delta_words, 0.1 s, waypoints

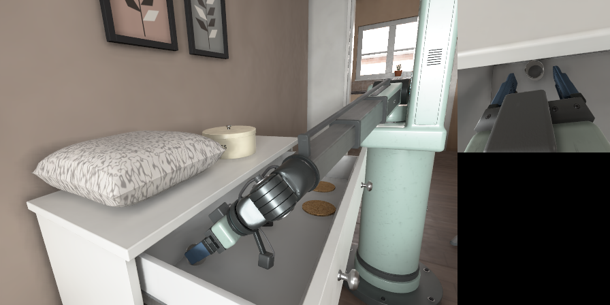R -78 329 470, -66 66 37, 49 0 87, 77. Camera 377, -2 25 97, 100 7 0

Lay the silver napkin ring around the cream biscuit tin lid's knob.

R left 11 down 12 away 7 ccw 1
